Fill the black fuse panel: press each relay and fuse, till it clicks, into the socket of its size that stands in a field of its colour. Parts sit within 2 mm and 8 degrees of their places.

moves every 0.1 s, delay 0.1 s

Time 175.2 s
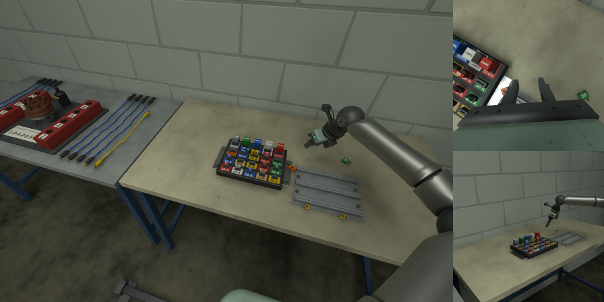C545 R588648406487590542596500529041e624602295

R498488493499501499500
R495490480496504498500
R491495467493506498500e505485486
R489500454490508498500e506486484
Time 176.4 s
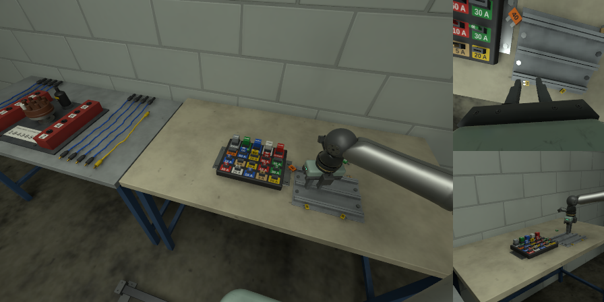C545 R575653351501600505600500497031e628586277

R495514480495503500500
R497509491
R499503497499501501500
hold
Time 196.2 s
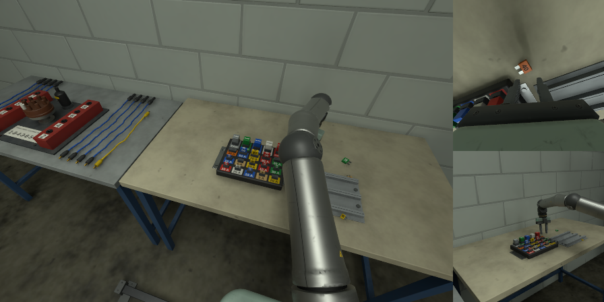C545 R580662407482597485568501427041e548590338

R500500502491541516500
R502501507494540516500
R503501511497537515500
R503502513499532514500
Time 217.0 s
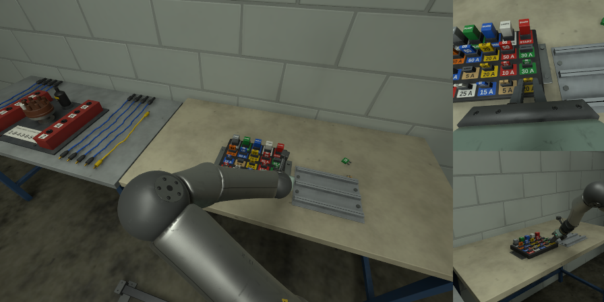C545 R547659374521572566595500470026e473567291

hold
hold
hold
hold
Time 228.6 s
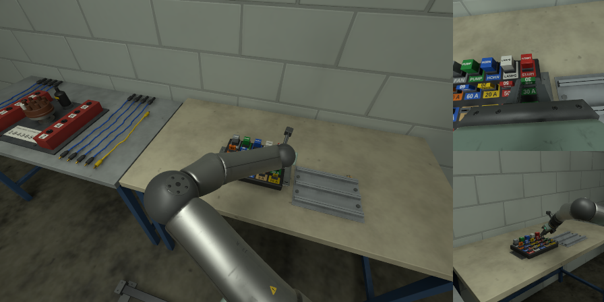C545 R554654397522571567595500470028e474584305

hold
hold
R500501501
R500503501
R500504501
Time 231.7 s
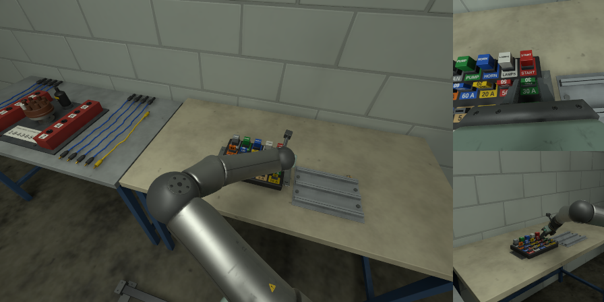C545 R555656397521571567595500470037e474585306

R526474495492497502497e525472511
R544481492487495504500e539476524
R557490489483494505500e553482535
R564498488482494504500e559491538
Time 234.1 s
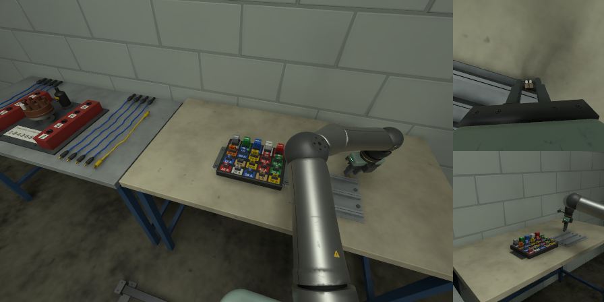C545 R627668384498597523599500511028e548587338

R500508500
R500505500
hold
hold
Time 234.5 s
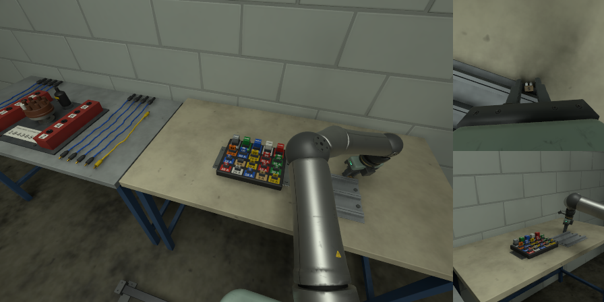C545 R627671384497597524599500512028e548588338

R500500500500500500472
hold
hold
hold
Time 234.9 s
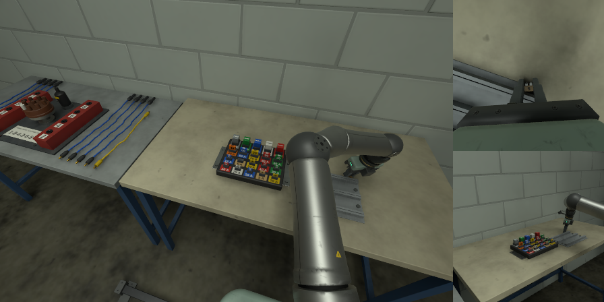C545 R627671384497597524599500512018e548588338

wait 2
R499497503500497500500
R499495508500493500500
R498496514500487500500
R498499519500481500500
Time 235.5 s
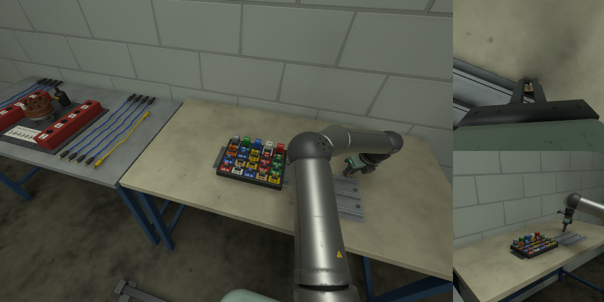C545 R627669386496597524598500519018e549588338

R497501521500480500500
R498503519501482500500
R498506512501488500500e509511502
R499507506500494500500
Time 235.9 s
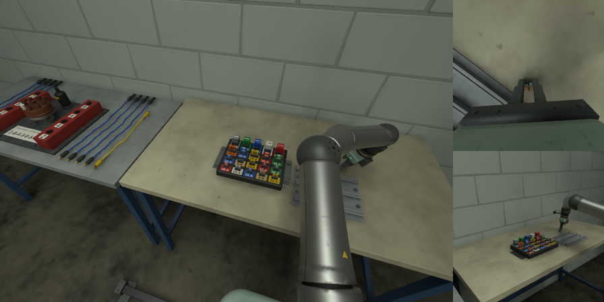C545 R626670395489597522589500546018e556591338

R499504503
hold
hold
hold
R500500500500500500513
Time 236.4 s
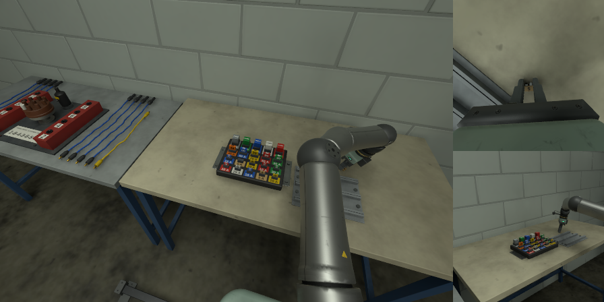C545 R626672396488597521587500549018e557594338

hold
hold
hold
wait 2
R500492499500502499500
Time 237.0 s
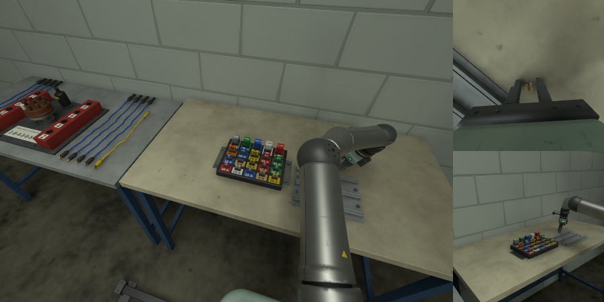C545 R626672396488597521587500549031e557594338

R500484499499506499500
R499483498496516498500
R499486498492527498500
R498489498489537498500
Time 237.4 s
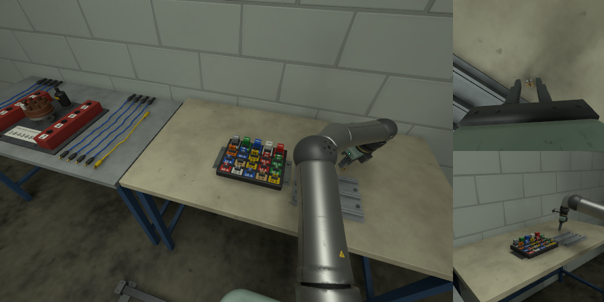C545 R626666395494598518595500532031e554591338

R498493497487544499500
R498496497487547501500
R498497498488548504500
R498498498488548506500
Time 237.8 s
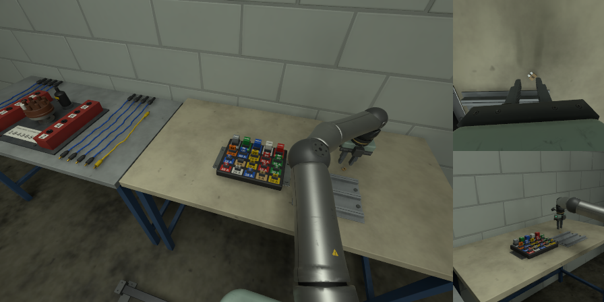C545 R625663394499600499591500458031e554597339

R499499499489548508500
R499499500491547510500
R500499500493547512500
R501499500495547513500
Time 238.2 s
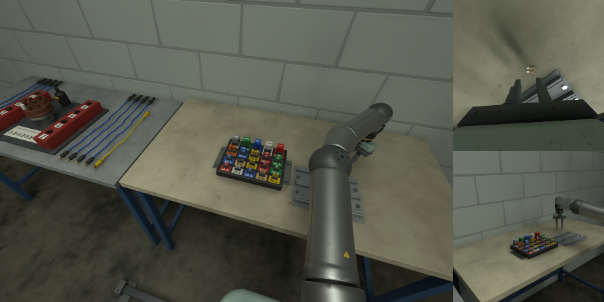C545 R624662394480598491540500409031e570601337

R501500501498546513500
R502500501500545513500e506496497
R502500501502545513500
R504500501504544512500
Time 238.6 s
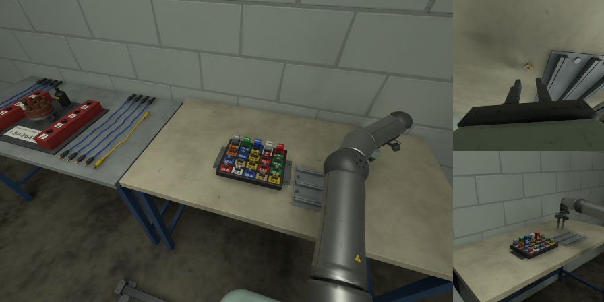C545 R625662394462592508480501402031e575600335

R503500500505543511500
R503502500506539510500
R503502499507534507500
R503502499506526505500e480488501
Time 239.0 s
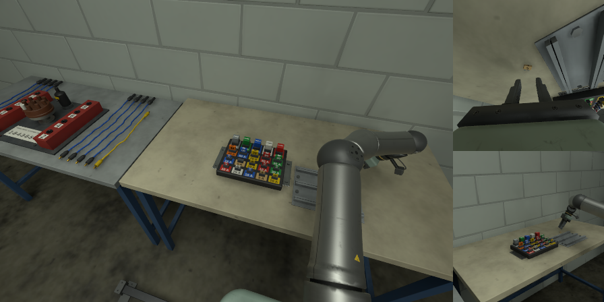C545 R626663394463584541426500433031e568592335

R501503499504518503500
R501503499502509501500
R500500500
R501500500
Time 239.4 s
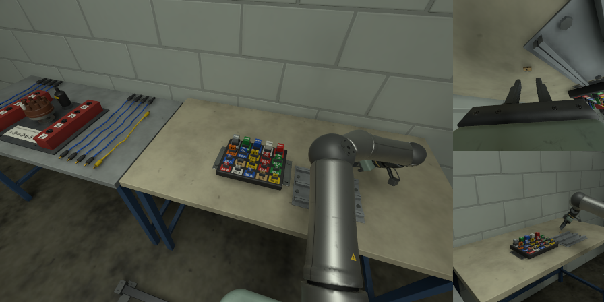C545 R627663393471580553413501451031e562588336

hold
R500502500501500501500
R500509500506501504500
R500516499511501507500
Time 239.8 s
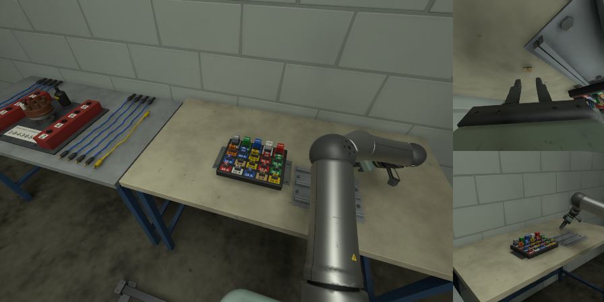C545 R627665394469577556412500452031e564589336

R501515499508501505500
R500511499
R499507500
R500504500
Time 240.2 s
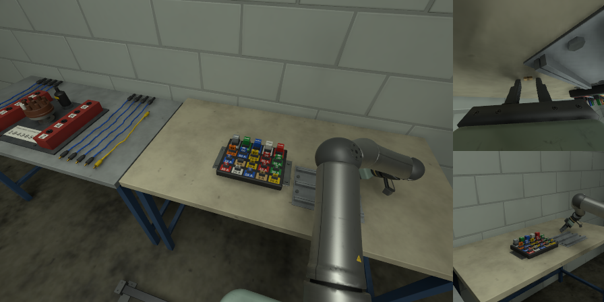C545 R627670393467571562412500453031e567591335

hold
R500501500
R500501500500500500469
hold
hold
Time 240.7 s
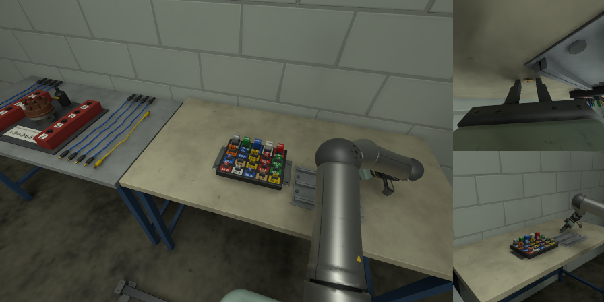C545 R627670393467571562412500453018e567591336

hold
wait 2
R500493500
R499483500500499500500
R494470500498496499500
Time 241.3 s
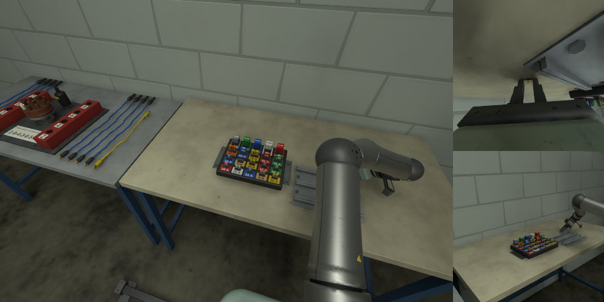C545 R627670393467571562412500453018e567591335

R485463501495492497500e485482498
R468462502490483493500e473484501
R452467502486473489500e464487502
R443474502485468484500e455490502
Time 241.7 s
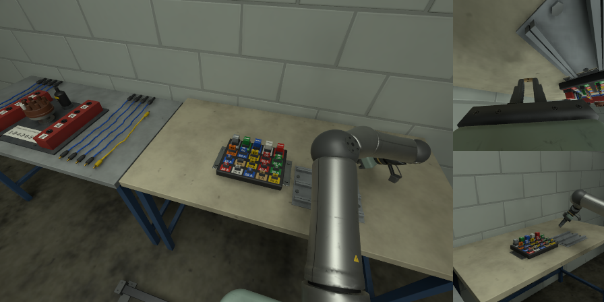C545 R620655394463578551420500441018e560583335

R440483501486466481500e447496502
R438489500487464479500e440500499
R438492500490464478500e434502495
R438494500494464476500
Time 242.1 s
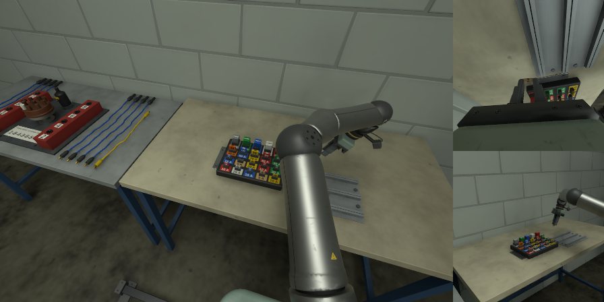C545 R594646394471595514460501408018e537581335

R438497500497464475500
R438498499500464475500
R439499499504464476500
R440501500508464476500e423511453
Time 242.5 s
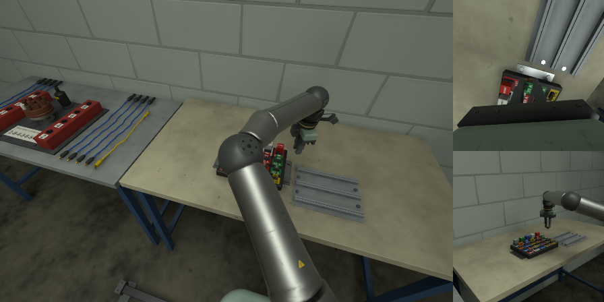C545 R566644394504600501515501401018e503582326

R441503501510464477500e429515447
R442504501513464480500
R443505501516465483500
R446508502518467485500
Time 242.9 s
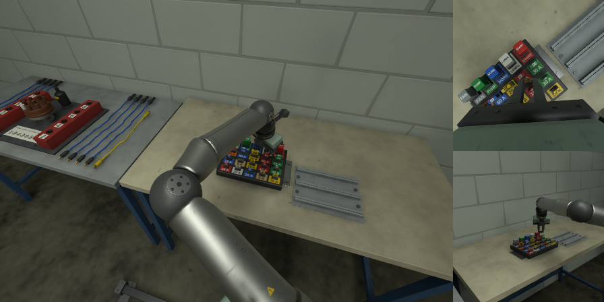C545 R540645395531591527565500424018e472586304

R450512502518469488500e474498452
R460517502515474492500e484499467
R472520501511482494500e490504481
R485518501506490497500
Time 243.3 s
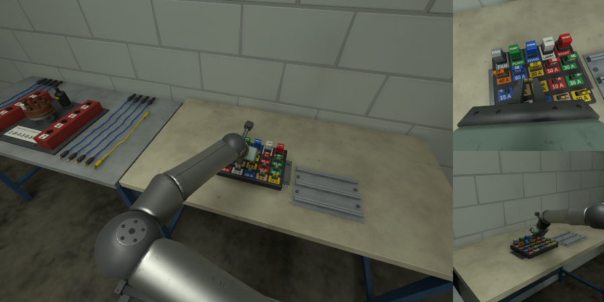C545 R519650396525574562592500461018e460586283

R494514500
R500508501
R501503501500500500500
hold
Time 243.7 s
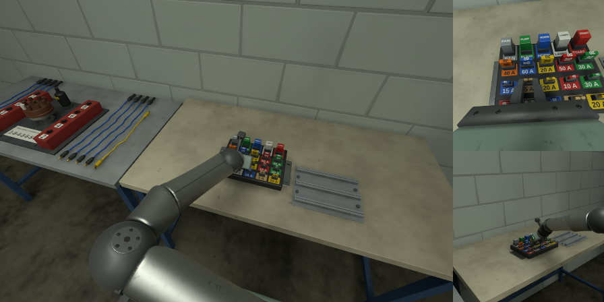C545 R515657396522570568595500470018e458589281

hold
R499500500
R499500501
R499502501
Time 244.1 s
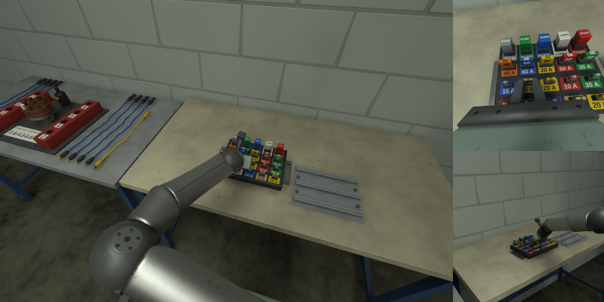C545 R515657396522570568595500470018e458589282

R500503500
R500503500
R500504500
R500510500
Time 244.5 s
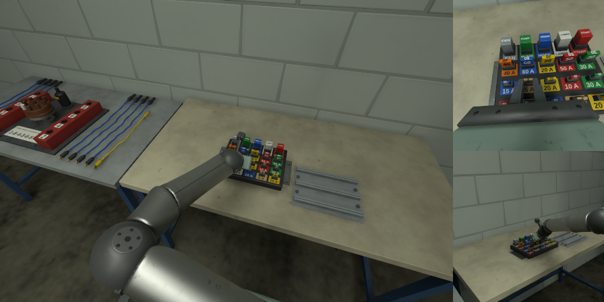C545 R515658396522570568595500470018e458590282

R500516500
R500515500
R500510500
R500505500
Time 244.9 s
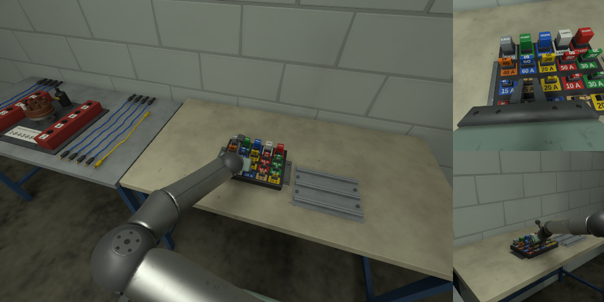C545 R515659396522568570595500470018e457592282

R500499500
R500498500
hold
hold
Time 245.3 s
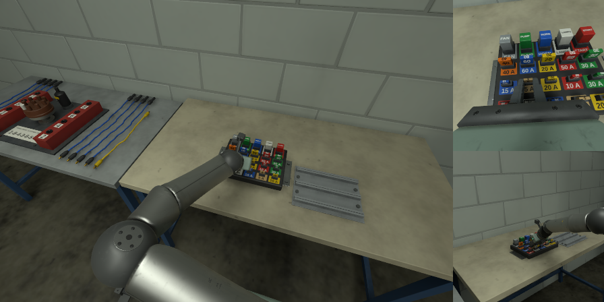C545 R515659396522570568595500470018e458590282

R500499499500500500510
R500499499500500500509
hold
hold
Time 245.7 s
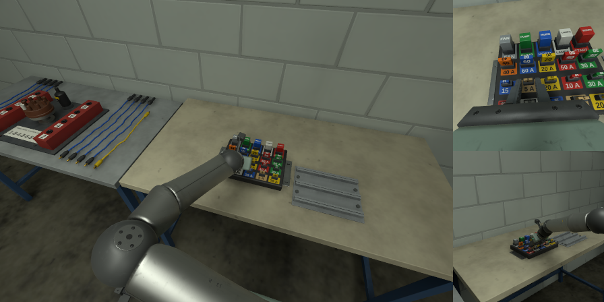C545 R515659396522570568595500470027e458589282

hold
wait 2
R500494500e500500499
R500486500
R499477499
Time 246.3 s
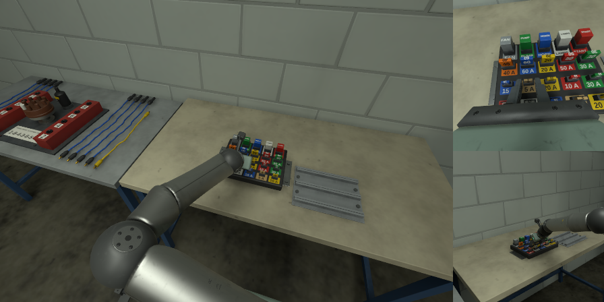C545 R515656396522570568595500470027e458588281

R499469498499500501540
R498460495495500502540e508472493
R497455491491499503540e509472492
R495458485487499504540
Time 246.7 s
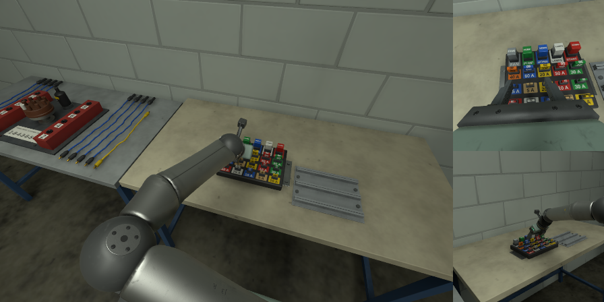C545 R514642394520574564595500470081e460580279

R494464482484500504525
R495475484485501504500
R497485487488501503500
R498493493494500502500
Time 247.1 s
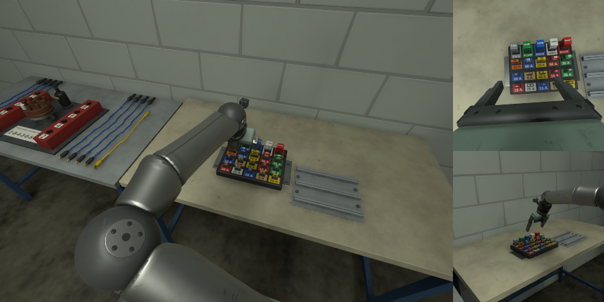C545 R512628387515587547595500470110e465569277

hold
hold
hold
hold
R500500500
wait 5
R500500500499500500500
